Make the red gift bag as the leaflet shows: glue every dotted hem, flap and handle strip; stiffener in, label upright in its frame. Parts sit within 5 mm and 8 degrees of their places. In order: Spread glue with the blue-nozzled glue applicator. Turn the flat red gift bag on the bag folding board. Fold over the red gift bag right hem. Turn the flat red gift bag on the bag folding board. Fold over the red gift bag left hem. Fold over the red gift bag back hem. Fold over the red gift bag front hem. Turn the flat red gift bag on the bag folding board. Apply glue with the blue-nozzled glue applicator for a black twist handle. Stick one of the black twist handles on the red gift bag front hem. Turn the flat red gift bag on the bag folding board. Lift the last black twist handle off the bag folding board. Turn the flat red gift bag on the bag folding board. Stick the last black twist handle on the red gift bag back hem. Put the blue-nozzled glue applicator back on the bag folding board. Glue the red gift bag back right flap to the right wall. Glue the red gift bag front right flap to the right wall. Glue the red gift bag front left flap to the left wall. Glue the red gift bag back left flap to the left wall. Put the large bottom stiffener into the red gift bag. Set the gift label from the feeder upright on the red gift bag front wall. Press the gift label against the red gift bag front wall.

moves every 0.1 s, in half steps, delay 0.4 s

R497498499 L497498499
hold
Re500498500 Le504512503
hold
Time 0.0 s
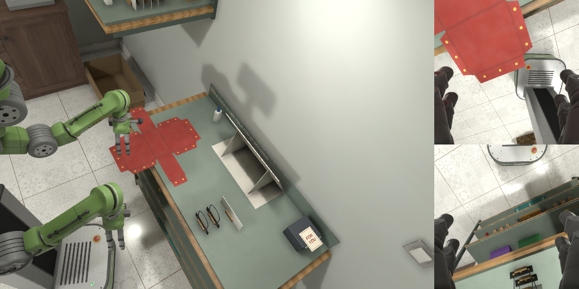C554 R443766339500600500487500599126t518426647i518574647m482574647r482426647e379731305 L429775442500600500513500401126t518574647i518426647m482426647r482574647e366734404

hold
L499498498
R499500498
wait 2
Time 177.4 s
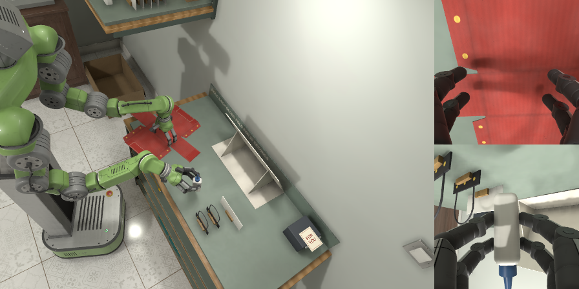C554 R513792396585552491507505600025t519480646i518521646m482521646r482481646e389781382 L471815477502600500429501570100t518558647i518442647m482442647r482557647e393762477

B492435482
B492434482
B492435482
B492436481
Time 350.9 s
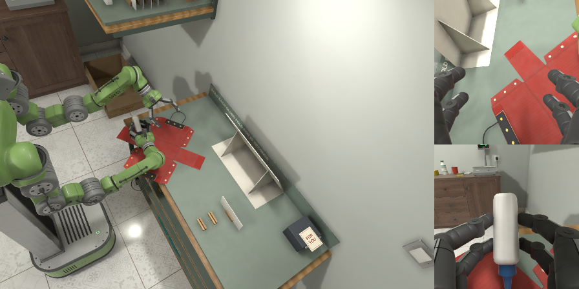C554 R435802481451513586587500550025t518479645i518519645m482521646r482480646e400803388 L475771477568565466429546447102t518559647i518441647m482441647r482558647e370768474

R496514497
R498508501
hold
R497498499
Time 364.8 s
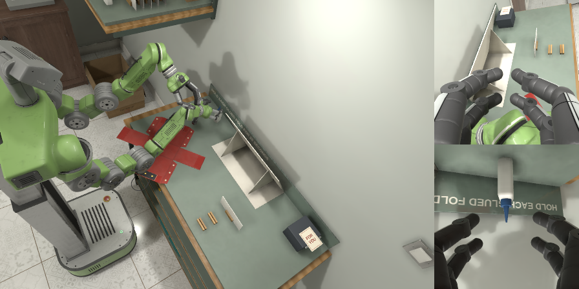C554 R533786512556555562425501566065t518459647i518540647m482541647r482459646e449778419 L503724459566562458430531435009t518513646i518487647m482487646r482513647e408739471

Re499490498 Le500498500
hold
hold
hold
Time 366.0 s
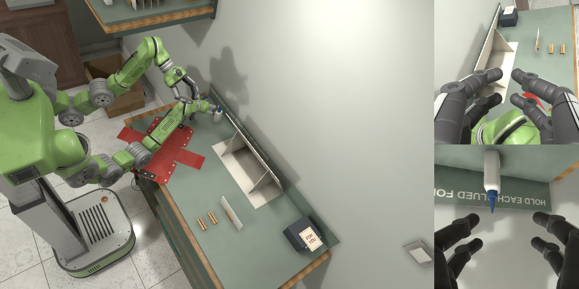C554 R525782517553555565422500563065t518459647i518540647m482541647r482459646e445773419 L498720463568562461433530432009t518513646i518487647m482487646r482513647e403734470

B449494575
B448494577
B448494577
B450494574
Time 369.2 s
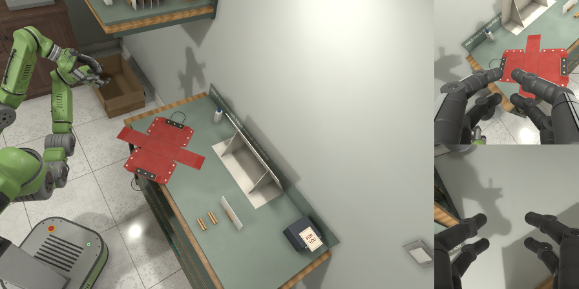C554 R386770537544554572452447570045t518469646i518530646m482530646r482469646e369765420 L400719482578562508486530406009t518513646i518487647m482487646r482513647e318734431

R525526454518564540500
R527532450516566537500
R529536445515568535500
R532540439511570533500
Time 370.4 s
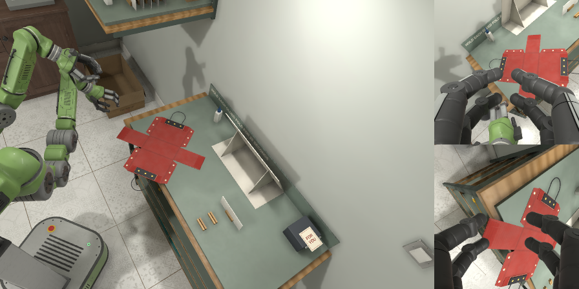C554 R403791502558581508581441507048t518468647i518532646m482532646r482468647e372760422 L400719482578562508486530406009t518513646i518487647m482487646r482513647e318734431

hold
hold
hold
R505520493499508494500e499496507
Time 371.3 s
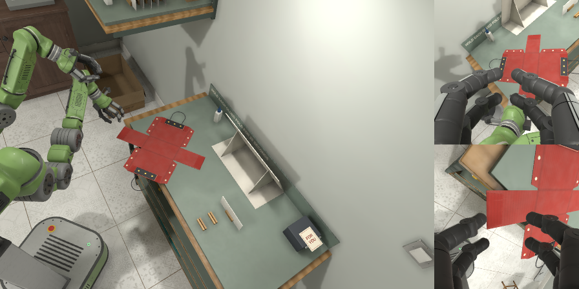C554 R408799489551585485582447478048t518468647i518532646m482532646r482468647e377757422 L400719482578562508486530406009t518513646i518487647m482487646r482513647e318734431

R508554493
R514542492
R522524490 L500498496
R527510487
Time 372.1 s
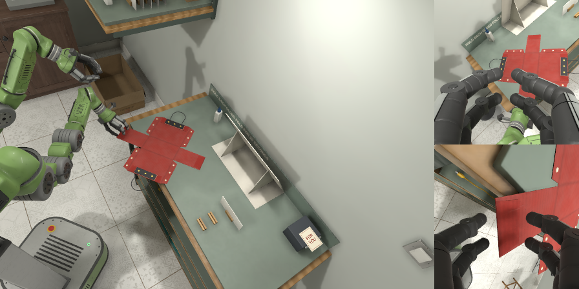C554 R413822487560577478572436474048t518468647i518532646m482532646r482468647e377762424 L400719482578562508486531406009t518513646i518487647m482487646r482513647e318734431

R509478495
R505468497
R503456496500500496500
R502446495499500494500
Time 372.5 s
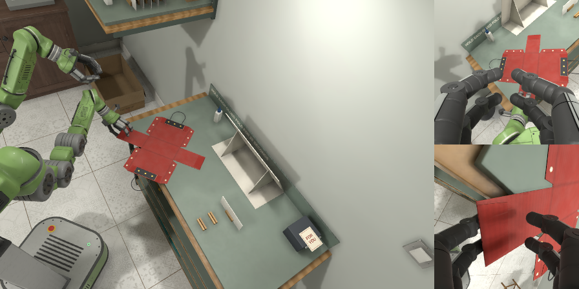C554 R418822485560577478572436474048t518468647i518532646m482532646r482468647e379764421 L400719481578562508486531406009t518513646i518487647m482487646r482513647e318734431

R510438492
R520436491499500503500
R533440486504500511500
R545448482506502519500
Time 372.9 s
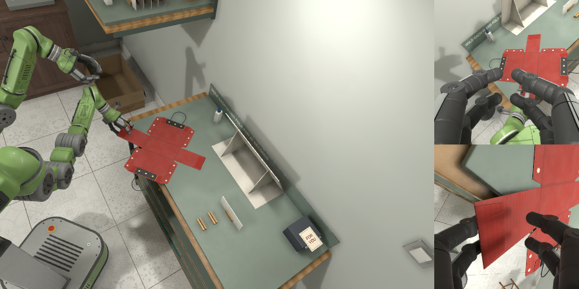C554 R420815484561576478571435474048t518468647i518532646m482532646r482468647e379764421 L400719482578562508486530406009t518513646i518487647m482487646r482513647e318734431

R556458478508502527500
R562470475511500533500
R563488474513500536500
R560504476514500538500
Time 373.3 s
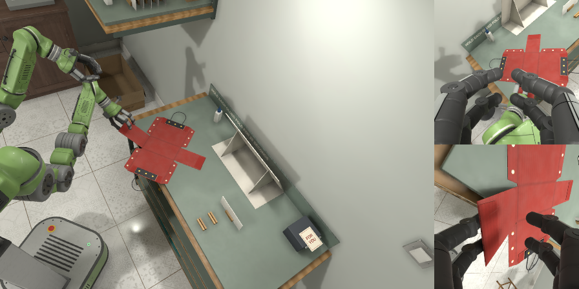C554 R424803483560577479573437474048t518468647i518532646m482532646r482468647e382761419 L400719482578562508486530406009t518513646i518487647m482487646r482513647e318734431

R550520479513500541500
R541530484514500542500
R532532487514500542500
R522530490514502538500
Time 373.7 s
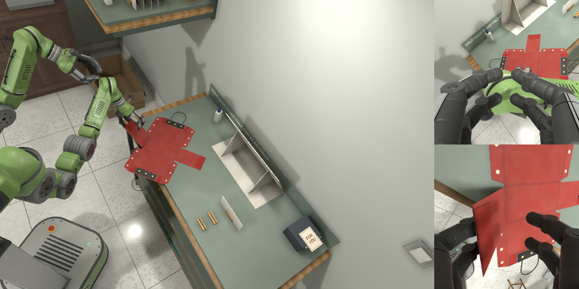C554 R436797478540591486585458469048t518468647i518532646m482532646r482468647e393759414 L400719481578562508486530406009t518513646i518487647m482487646r482513647e318734431

R510518492510502522500
R502506495504500507500
hold
R497498499500500500500
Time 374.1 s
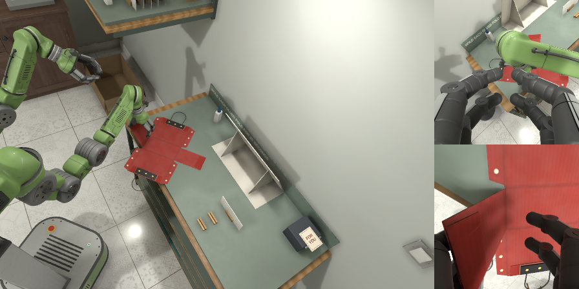C554 R444803475510599496594489467048t518468647i518532646m482532646r482468647e405757410 L400719481578562508486531406009t518513646i518487647m482487646r482513647e318734431

R497498499
Rt500504499i500498500m500498500r500504499 L498504497
R498498501503500498500t500506499i500495500m500496500r500506499e501498502 L498528485494498497500e498534497
R500498504508500498500t500506500r500505500e500496500 L499556473485494494500e492562486
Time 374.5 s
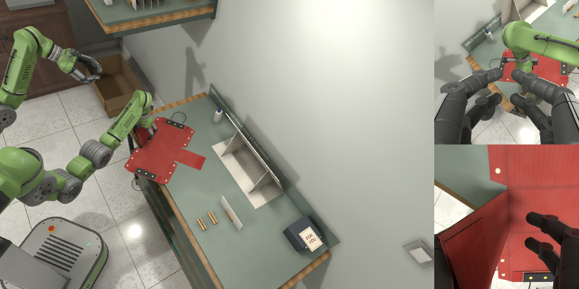C554 R446806475500600500594500466048t518468647i518532646m482532646r482468647e409758408 L400719481578562508486531406009t518513646i518487647m482487646r482513647e318734431

R498498505511500496500t500505500i500495500m500496500r500504500 L498578464476492490500
R500496504511500496500t500505500i500495500m500496500r500504500 L499588457467488486500
R498498505511500496500t500505500i500496500m500496500r500505500 L498598455456486486500
R500498504509500495500t500505500i500495500m500496500r500505500 L500600454447486483500
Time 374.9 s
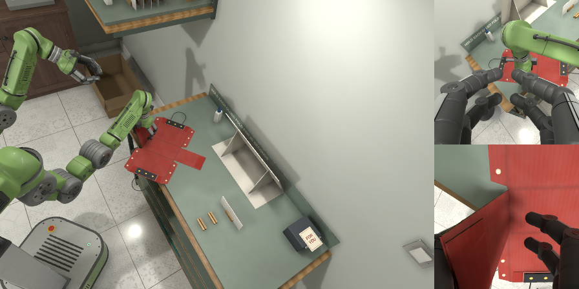C554 R446806475500600501594500466043t518472646i518530646m482530646r482471646e409757408 L400722480579561508487529405009t518513646i518487647m482487646r482513647e317737431

R499498503505500497500t500505500i500496500m500496500r500505500 L499600457437484482500
Rt500505500i500496500m500496500r500505500 L500600459431484483500
Rt500505500i500496500m500496500r500505500 L499596462428488485500
R499500498t500505500i500496500m500496500r500505500 L499594462429490487500
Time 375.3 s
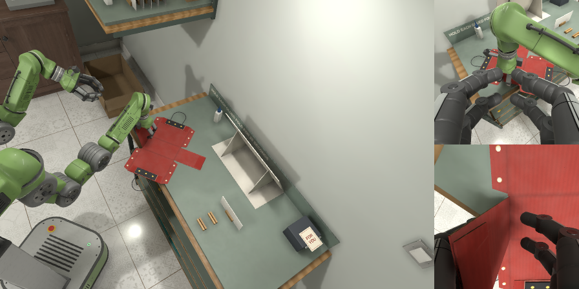C554 R446806477503600509594500466030t518478646i518524646m482526646r482476646e407760405 L400740472583555501497506400009t518513646i518487647m482487646r482513647e312753423

Rt500505500i500496500m500496500r500505500 L500596459429492491500
Rt500505500i500496500m500496500r500505500 L501600456430494493500
Rt500505500i500496500m500496500r500505500 L501600456437498494500
Rt500505500i500496500m500496500r500505500 L501598456448500497500
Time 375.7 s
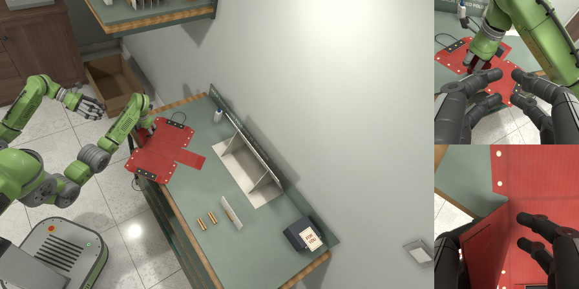C554 R447805477504599511594500466019t518484647i518519646m482521646r482482646e407761405 L401761463590542487506458409009t518513646i518487647m482487646r482513647e304766413

Rt500505500i500496500m500496500r500505500 L500588459461500499500
Ri500495500m500496500r500505500 L500576463470500499500
Ri500495500m500496500r500505500 L500564470478500498500
Ri500495500m500496500 L500552475487502501500
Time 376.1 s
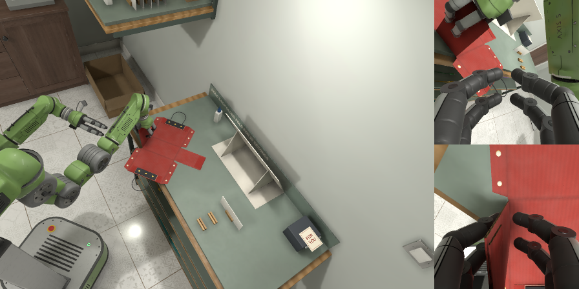C554 R447806477504599511594500466008t518491647i518515646m482516646r482488647e407761405 L402782454593526473506419442009t518513646i518487647m482487646r482513647e299774407

Ri500501500m500496501 L498528485494502501500
Rm500496501r500501500 L499508494497500499500
Rt500505498i500492497m500494498r500507497
Rt500514493i500479490m500482490r500519489
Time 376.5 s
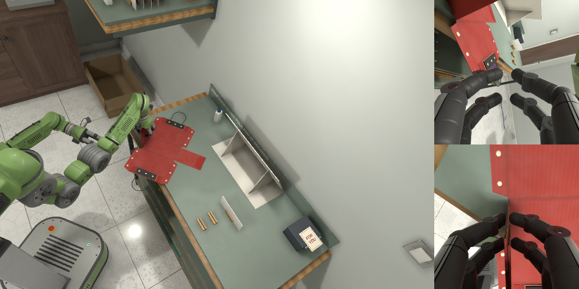C554 R447806477504599511594500466000t518495647i518510647m482512646r482494647e407761405 L402799446593518468506407464009t518513646i518487647m482487646r482513647e298779404

R501500506500508500500t500521487i500470483m500472482r500529481
R505498513502518499500t500522487i500469482m500471481r500531480
R510498517502528499500i500470482r500530481
R513498520500534500500r500529481
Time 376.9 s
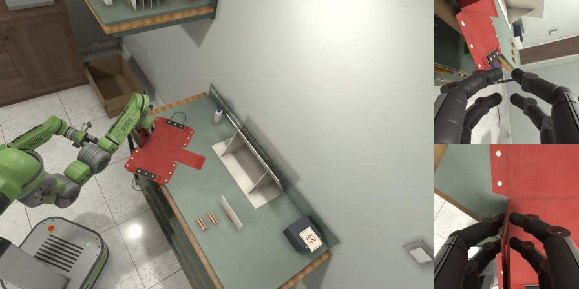C554 R447806477504599511594500466000t518495647i518510647m482509648r482495647e407761405 L402803444593517467506406467009t518513646i518487647m482487646r482513647e298780404

R513496520500536500500
R513498520500534500500
R512498514502528499500
R510498510502522499500
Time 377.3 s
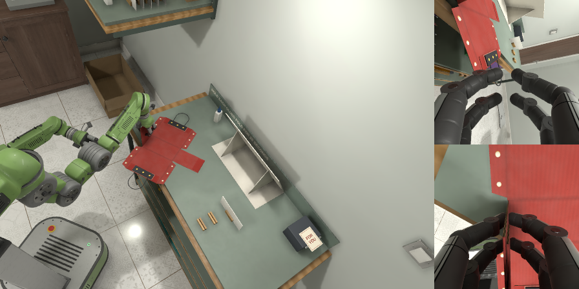C554 R448806480505599511589500455000t518497646i518508646m482508646r482497646e408759407 L402803444593517467506406467009t518513646i518487647m482487646r482513647e298780404

R505498504
R502498499499504498500
R499498498
hold
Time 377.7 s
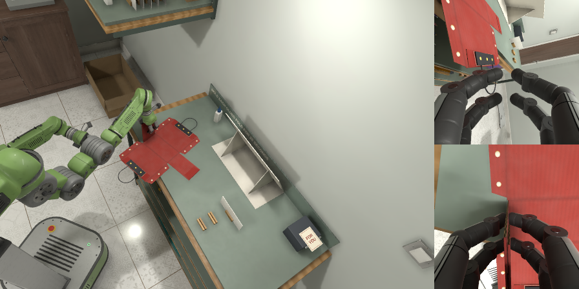C554 R452806484507599509576500435000t518497646i518508646m482508646r482497646e410755411 L402803444593517467506406467009t518513646i518487647m482487646r482513647e298780404

hold
hold
L497498499
R496498497
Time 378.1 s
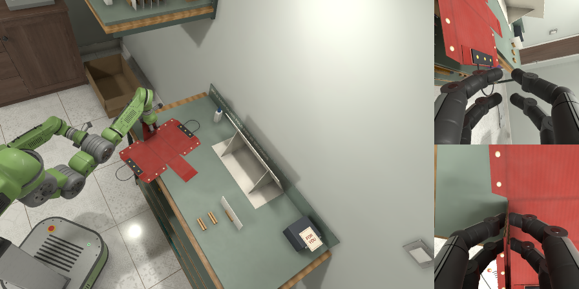C554 R453806485508599508572500430000t518497646i518508646m482508646r482497646e410754412 L402803444593517467506406467009t518513646i518487647m482487646r482513647e298780404

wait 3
R499500498 L500524488492490498500
R499504498 L504550477481478495500
L503566469469466490500
R498506497 L503566469463460486500
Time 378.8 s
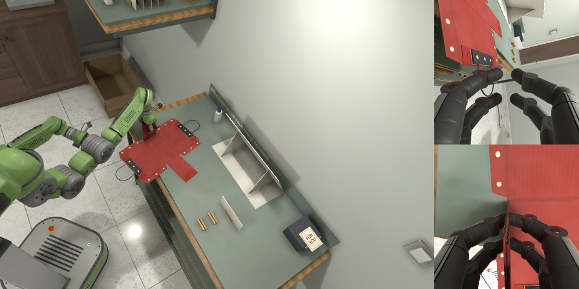C554 R452806485509599508572500431000t518497646i518508646m482508646r482497646e410754412 L402803444593517467506406467009t518513646i518487647m482487646r482513647e298780404

R502506495 L511572474465464487500
R503506494 L522572486475474489500
R505506493 L526572506487486493500
R503506494 L529564523
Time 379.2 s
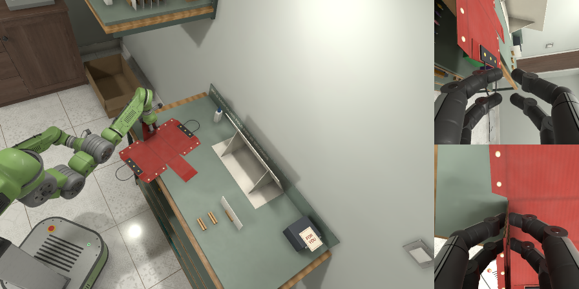C554 R452806485509599508572500431000t518497646i518508646m482508646r482497646e410754412 L403811441597510478506402480009t518513646i518487647m482487646r482513647e294784397

R502506495 L536544535
L539522542
L541504546
L539490542
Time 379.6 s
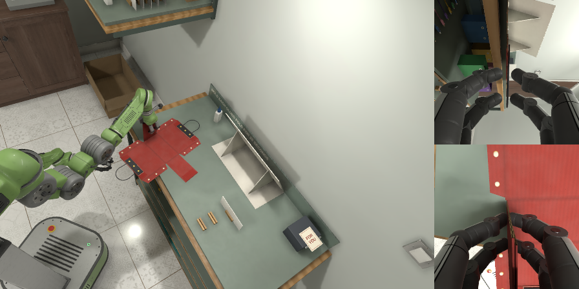C554 R453806484509599509572500431000t518497646i518508646m482508646r482497646e410754412 L407826439600500496500400500009t518513646i518487647m482487646r482513647e293791395

Rm500471481r500528482 L530466529
L518444520
L517432518
L522430522
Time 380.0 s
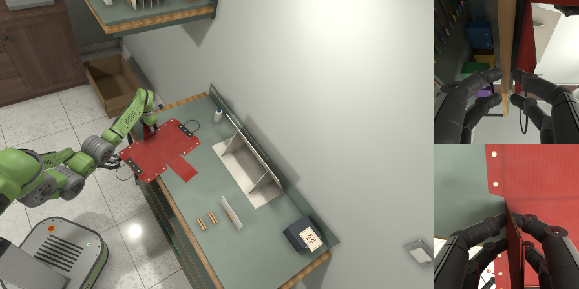C554 R453806484509599509572500430000t518497646i518508646m482508646r482497646e410755412 L415832447600499497499400500009t518513646i518487647m482487646r482513647e304792405

R499506498 L528434530
L535440538
L540450544
L544458546t501501501
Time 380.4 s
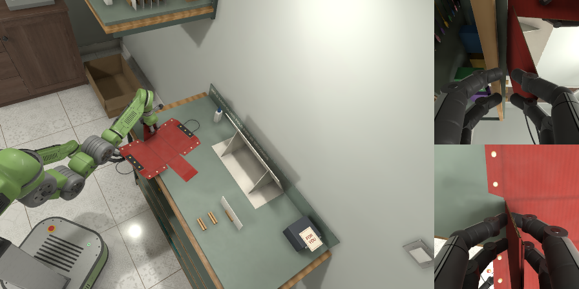C554 R453806484509599509572500431000t518497646i518508646m482508646r482497646e411755411 L421822453600500497500400500009t518513646i518487647m482487646r482513647e307789408

L543472545
L538482540
L533490534
L528496530
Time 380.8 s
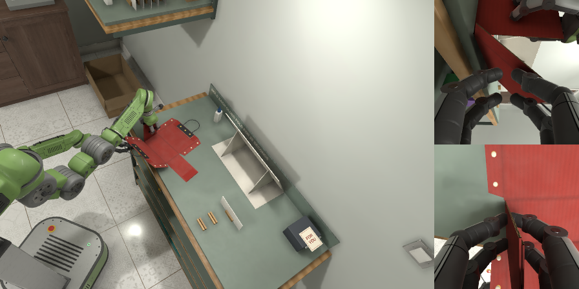C554 R453806484509599509572500431000t518497646i518508646m482508646r482497646e411754412 L428810461600500497500400500009t518513646i518487647m482487646r482513647e313784413

L525498525t499500500
L522498520
L519498514
Rm500470481r500527484 L517498506
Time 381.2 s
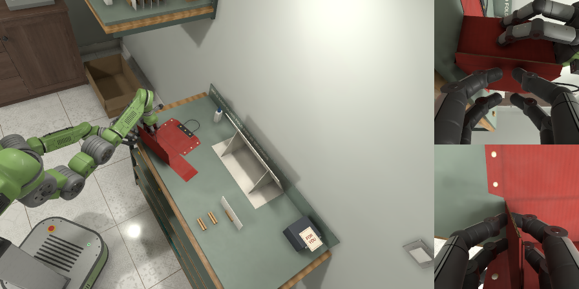C554 R454806484509599509572500431000t518497646i518508646m482508646r482497646e411754412 L437806470600500497500400500010t519513647i518487647m482487646r482513647e322778422

L512498500
L508498498
L506498494t500501500
hold
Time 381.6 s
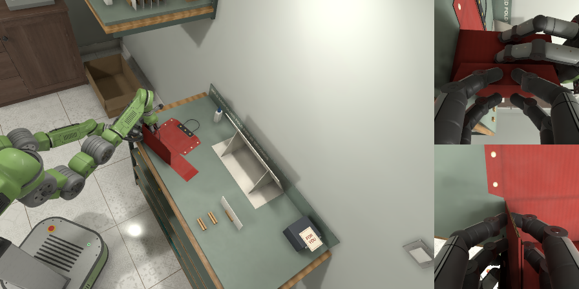C554 R454806484509599509572500431000t518497646i518508646m482508646r482497645e411754412 L442805474600500497500400500009t518513647i518487647m482487646r482513647e327775427

R495502498 L504498495500500500500
R495500498
R493498499
Lt500501500i500499500
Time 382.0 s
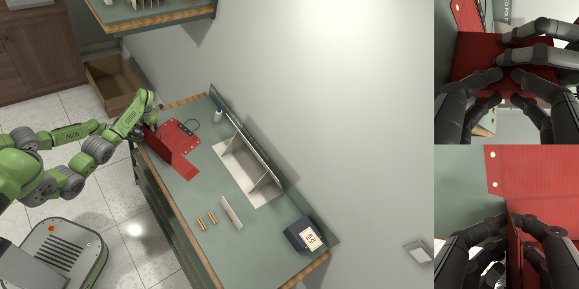C554 R454806484509599509572500431000t518497646i518508646m482509646r482498645e411754412 L444805474600500497500400500009t518512647i518487647m482487646r482513647e329774428

R491498500
hold
hold
Li500498501
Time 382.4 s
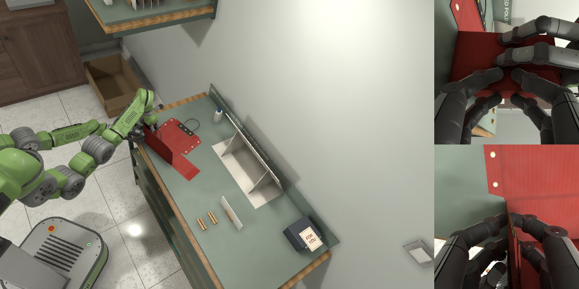C554 R454806484509599508572499431000t518497646i518508646m482509646r482498645e411754412 L444805474600500497500400500009t518513646i518488646m482487646r482513647e329774428

L501498497t500501501
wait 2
R494498501501500502500
Lm500500501
Rm500469480r500525485
